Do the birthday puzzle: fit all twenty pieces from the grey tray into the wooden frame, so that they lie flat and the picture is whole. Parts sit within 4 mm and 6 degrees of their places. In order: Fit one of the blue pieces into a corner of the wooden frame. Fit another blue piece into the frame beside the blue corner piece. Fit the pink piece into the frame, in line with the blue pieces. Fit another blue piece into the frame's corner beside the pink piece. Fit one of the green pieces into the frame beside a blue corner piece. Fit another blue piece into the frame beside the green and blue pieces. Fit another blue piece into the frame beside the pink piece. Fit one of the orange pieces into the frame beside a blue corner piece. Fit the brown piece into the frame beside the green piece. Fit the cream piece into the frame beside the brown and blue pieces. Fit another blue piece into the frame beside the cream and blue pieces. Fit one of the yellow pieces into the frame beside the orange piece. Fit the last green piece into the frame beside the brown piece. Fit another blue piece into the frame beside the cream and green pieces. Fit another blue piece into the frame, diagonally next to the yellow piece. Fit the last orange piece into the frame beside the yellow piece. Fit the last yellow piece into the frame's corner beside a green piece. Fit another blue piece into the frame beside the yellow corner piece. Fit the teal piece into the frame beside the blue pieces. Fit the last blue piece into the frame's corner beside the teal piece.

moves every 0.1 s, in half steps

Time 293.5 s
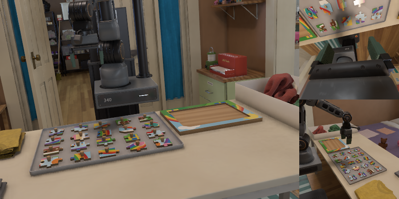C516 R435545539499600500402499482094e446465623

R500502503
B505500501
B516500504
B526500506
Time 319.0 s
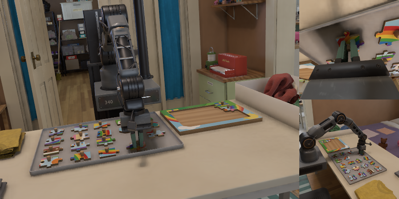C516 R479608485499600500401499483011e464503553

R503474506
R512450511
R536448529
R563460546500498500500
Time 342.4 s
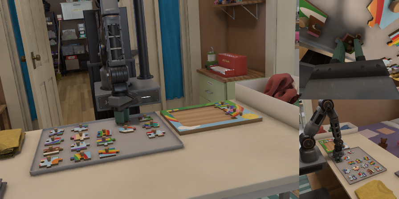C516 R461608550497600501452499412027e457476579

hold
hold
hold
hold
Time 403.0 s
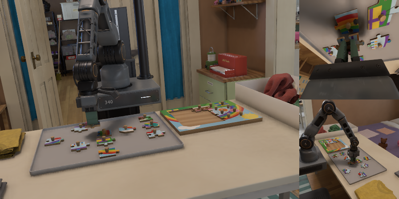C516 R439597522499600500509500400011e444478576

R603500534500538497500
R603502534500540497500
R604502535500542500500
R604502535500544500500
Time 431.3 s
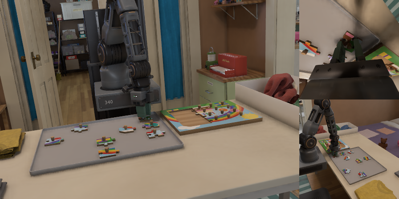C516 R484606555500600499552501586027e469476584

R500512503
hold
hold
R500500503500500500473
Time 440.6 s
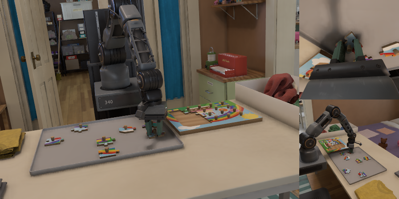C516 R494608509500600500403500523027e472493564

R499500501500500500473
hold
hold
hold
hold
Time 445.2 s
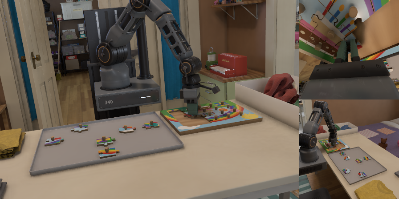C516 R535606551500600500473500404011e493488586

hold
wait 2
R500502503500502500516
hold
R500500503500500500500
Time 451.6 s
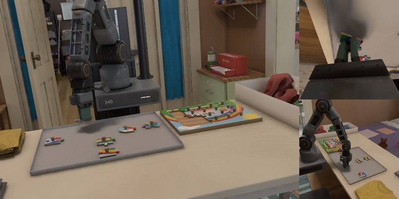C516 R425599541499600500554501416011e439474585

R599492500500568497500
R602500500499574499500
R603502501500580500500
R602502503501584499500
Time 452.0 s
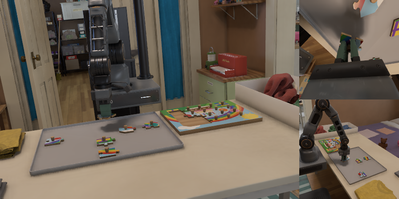C516 R449596540498600500496500400011e449472586

R600502502500586497500
R599502500500586497500
R599502500500588497500
R599502500500588500500
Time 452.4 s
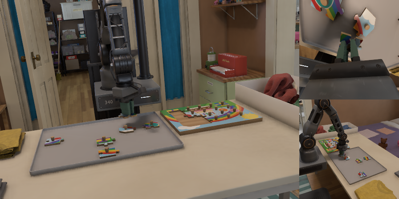C516 R468596540500600501443500418011e459473586

R599502500500588500500
R600502502499588499500
R602502500499588499500
R602502500500586497500
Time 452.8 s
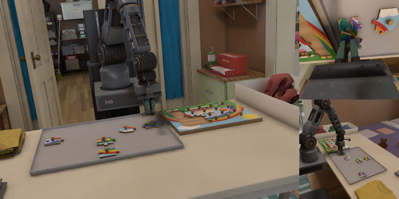C516 R493596539500600500402500480011e469476585

R602502500501584499500
R603502501500582500500
R605504500500578500500
R602504500499568499500
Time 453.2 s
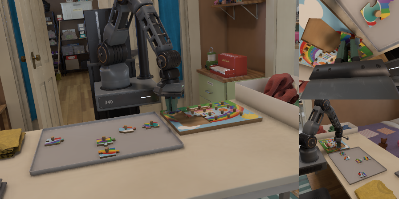C516 R515596539500600500408500540011e480480584

R593506500499558499500
R579508501500548500500
R565512501501536499500
R545516502500518497500
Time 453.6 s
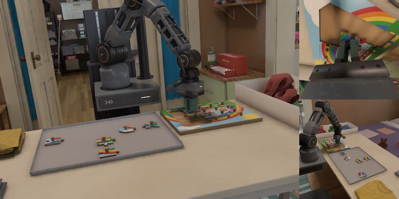C516 R533598538500600500429500570011e489486583

R527516501499506499500
R513510501
hold
hold
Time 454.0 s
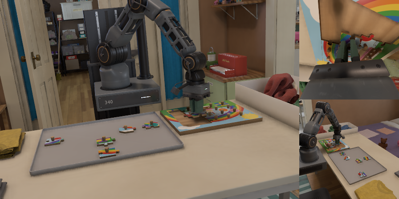C516 R537600538500600499431501572011e492489582

hold
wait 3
R497508503497502503500
R497514503496504504500
R499516501
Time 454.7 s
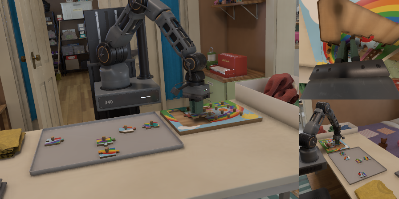C516 R537601538499600498432500573011e492490582

R499514501
R499512501
R500510503
R500508503
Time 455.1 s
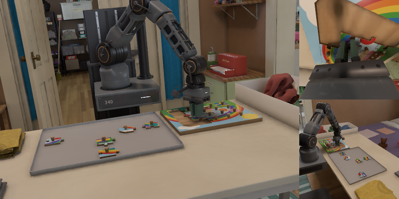C516 R537604538498600498432500573011e493491581

R499508504
hold
hold
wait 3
R500500503500500500516
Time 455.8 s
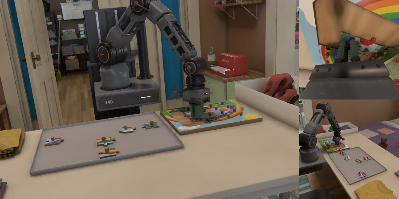C516 R537605538498600498432500573011e494491581

hold
hold
R499502501
hold
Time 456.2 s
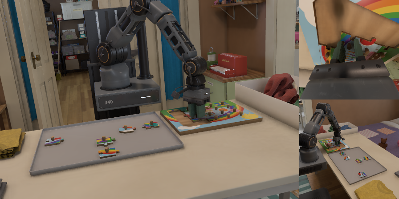C516 R537605538498600498432500573027e494491581

hold
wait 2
R493476499
R481452491500496500500
R457458470500488500500
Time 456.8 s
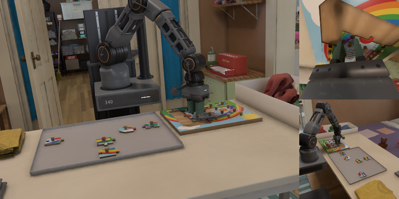C516 R535599537499600498431501573027e491488582

R432480449500480500500
R419494440500474500500
R416498440500472500500
R416500440500468500500
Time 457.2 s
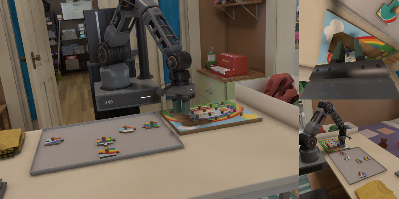C516 R519597524499600498419500559027e482486577

R416500440500466500500
R416502440500466500500
R416502440500464500500
R418502439500464500500
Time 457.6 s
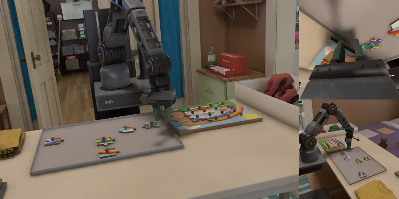C516 R500597510500600499406500535027e473487570

R418500439499464501500
R418500439499462501500
R416502440501464501500
R415502439501466501500
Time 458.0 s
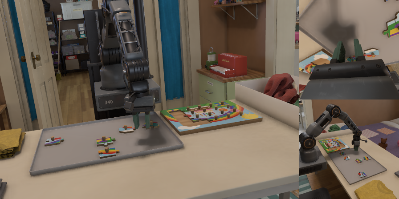C516 R482597497500600500400500509027e464491563

R418500439500468500500
R421500441499470501500
R424504444499474501500
R432508452500478500500
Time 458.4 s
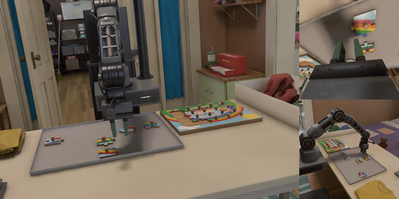C516 R464597483499600500401499486027e456497556

R444510460500484500500
R463516476499492501500
R480520489
R491514497
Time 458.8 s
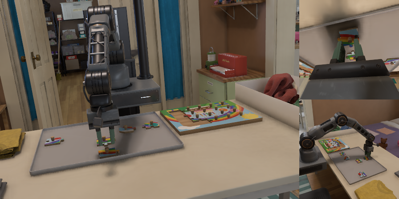C516 R455600476499600500402499478027e452503552

hold
hold
hold
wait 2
R500518503499498499500
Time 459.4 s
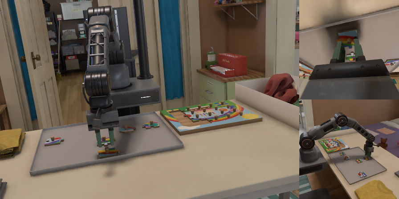C516 R454601476499600500402499479027e452504552

R500536503
R499536504
R499524504
hold
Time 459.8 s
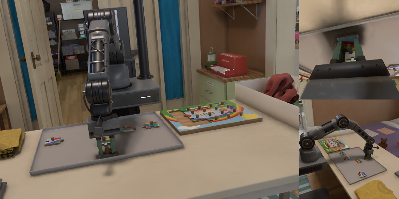C516 R454607476500600500403500478027e452507550

R500502503
R500500503500500500473
hold
hold
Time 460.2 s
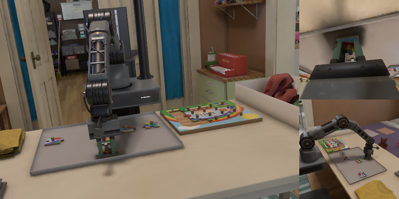C516 R454608476500600500403500478027e452508549

hold
hold
hold
hold
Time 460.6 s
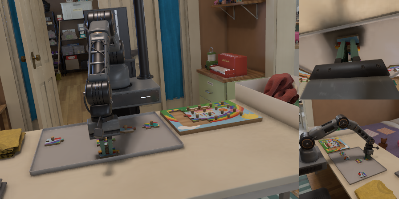C516 R454608476500600500403500478011e452508549

hold
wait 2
R503476506
R510454510
R535448525
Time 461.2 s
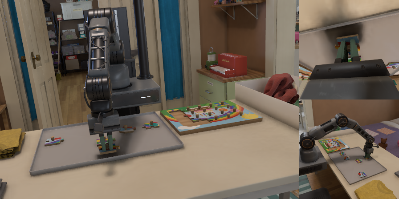C516 R455604476500600500402500478011e452504551

R561458541
R581476552
R588492556
R589500554
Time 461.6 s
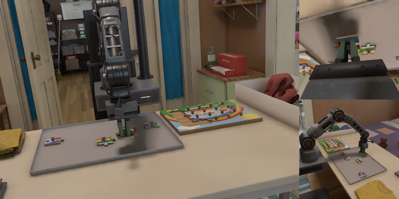C516 R472597486499600499403499478011e460495558

R589500554
R588500556500498500500
R588500556
R589500554
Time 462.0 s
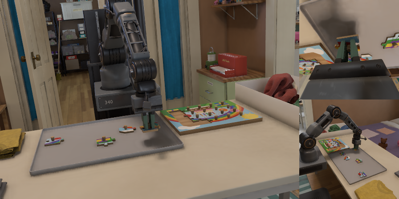C516 R492597497499600499403499477011e469492564

R588502556
R588502556
R588500553
R588500553
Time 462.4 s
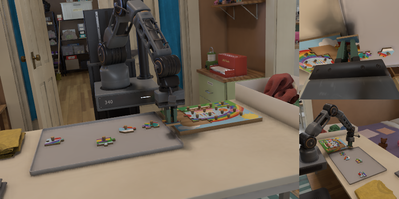C516 R512597509499600499403499477011e479491569

R588500556501498499500
R585500553
R579502550
R569508543499500499500
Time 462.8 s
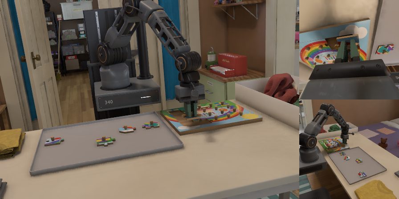C516 R531597520499600500403499476011e488492574

R555510535
R535514525
R522516515
R509510508
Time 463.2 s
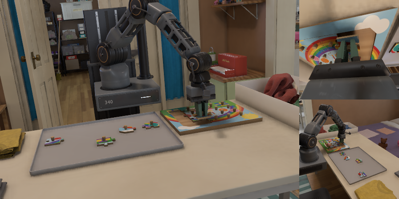C516 R540600525500600499403500476011e493495576

R503504506
hold
hold
R497500503
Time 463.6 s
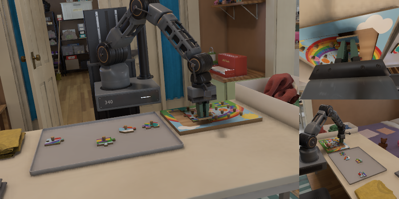C516 R540600525500600499403500476011e493495576

hold
hold
hold
R497512503500498500500
R497522503
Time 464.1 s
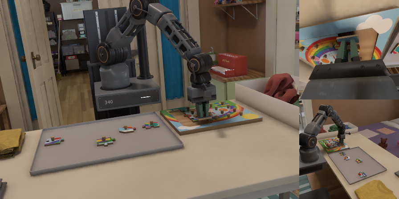C516 R540601525500600499403500475011e493495576

R499522501
R499516501
R499512504
R499512504
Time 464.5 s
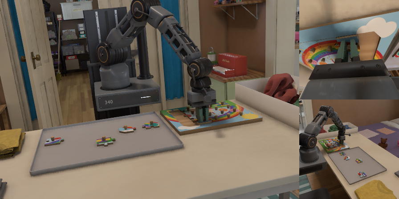C516 R540605525500600499403500475011e494497574

R500510503
R499508501
hold
hold
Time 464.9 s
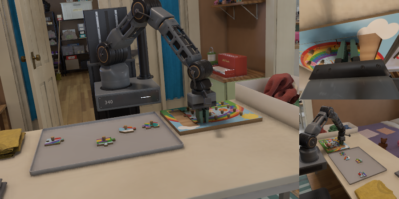C516 R540606525500600499403500475011e495498574

hold
hold
hold
R500500503500498500516
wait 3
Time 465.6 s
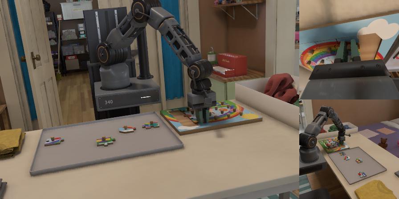C516 R540606525500600499403500474018e495498574

hold
hold
hold
hold
R492474503
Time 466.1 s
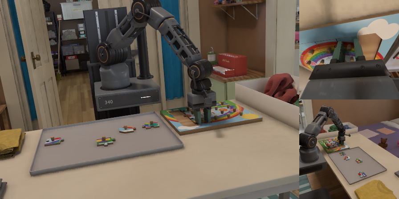C516 R540606525500600500403500474027e495498574

R479448499
R446452490500502500500
R415474480
R399490473
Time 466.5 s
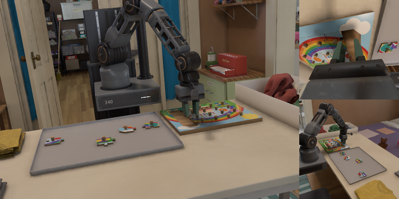C516 R529597522500600500403500475027e487490575

R395498475499502501500
R395502475
R395502475
R395500475500502500500
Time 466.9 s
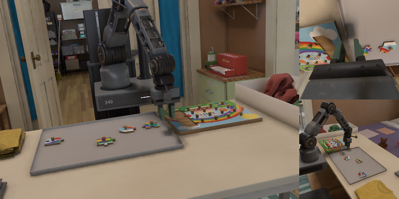C516 R503597515500600499403500476027e476486573

R395500475
R395500475
R396502476500502503500
R396502476
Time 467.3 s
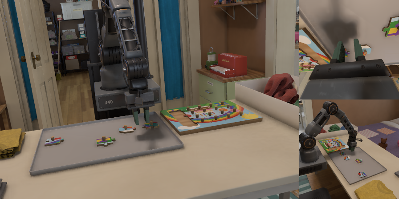C516 R480597509500600500403500477027e465484570

R395502475
R397502474500502500500
R402502476
R413506478
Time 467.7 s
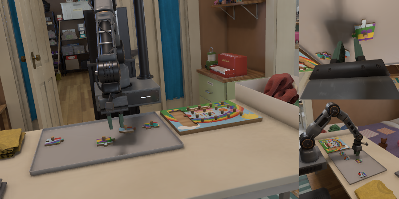C516 R458597504500600500402500478027e454485567

R429510482
R453518489
R474522495
R489516500
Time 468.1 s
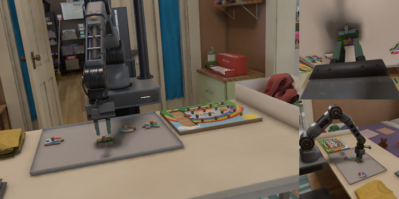C516 R449601501500600500402500478027e449488564

hold
hold
R500500503
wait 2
R500518503499502501500
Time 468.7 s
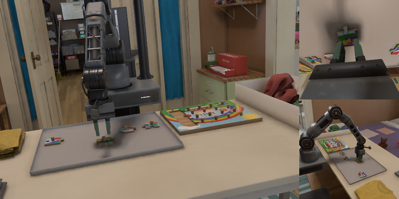C516 R448601501499600500402499478027e449488563

R500534503
R500534503500502500500
R499524501
R499512504
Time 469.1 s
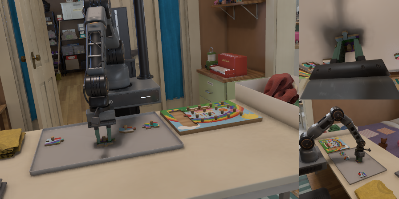C516 R448608501499600500402499480027e449492560

hold
R500500503
R499500501500500500473
hold
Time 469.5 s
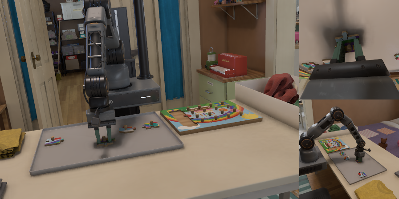C516 R448608501499600500402499480027e449492560

hold
hold
hold
hold
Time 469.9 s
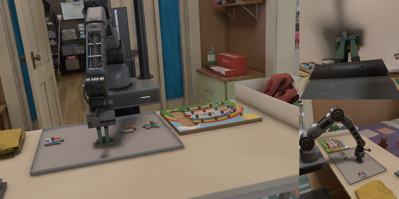C516 R448608501499600500402499480011e449492560

hold
hold
R503476506
R510452512
R535448533
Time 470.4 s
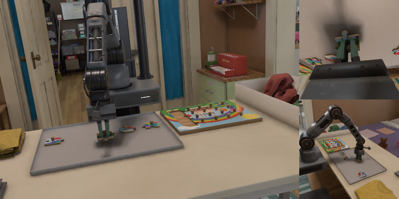C516 R449602502499600500402499480011e449488563

R559460554500498500500
R574478567
R578492574
R578500574
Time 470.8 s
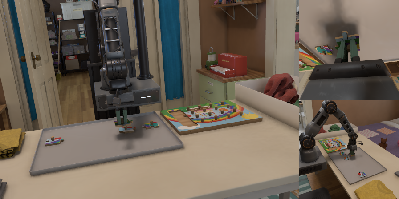C516 R467597517499600499402498479011e456480573

R580502573501498499500
R581502574
R581502574
R581500574
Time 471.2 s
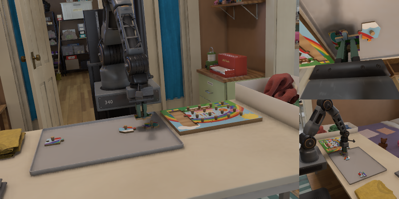C516 R485597532499600500402499478011e464477581

R581502574500498500500
R581502574
R581502574501498499500
R580502573
